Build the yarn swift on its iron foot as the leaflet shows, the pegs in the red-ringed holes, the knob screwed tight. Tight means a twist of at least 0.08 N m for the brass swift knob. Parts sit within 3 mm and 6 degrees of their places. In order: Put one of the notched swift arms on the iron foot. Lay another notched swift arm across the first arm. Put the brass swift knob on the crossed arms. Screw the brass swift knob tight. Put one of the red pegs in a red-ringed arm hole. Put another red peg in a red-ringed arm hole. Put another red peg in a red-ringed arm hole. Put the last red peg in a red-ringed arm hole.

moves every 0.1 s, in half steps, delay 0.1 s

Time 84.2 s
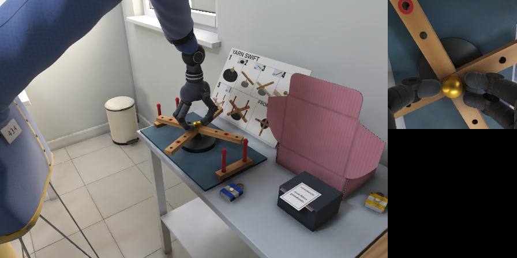C530 R500631482500600500420500440032t500472659i515526660m485526661e480482391

R496496501500396500500
R498496501501396502500e467472525
R496498501501396502500
R498498501500394500500
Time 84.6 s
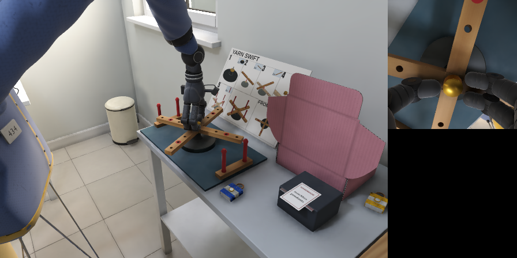C530 R499631482500600500484500401032t500472659i515526660m485526661e472475397

R496498501500402500500e482490515
R498496501500414500500e512510491
R498498501500440500500e529522481
R498498501500472500500
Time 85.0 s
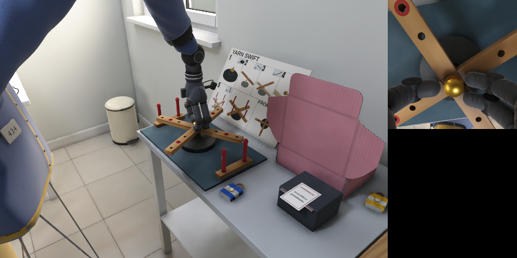C530 R499631482500600500548500412032t500472659i515526660m485526661e472475396

R498498501500494500500
hold
hold
Rt500506500i500495500m500494499e513512495
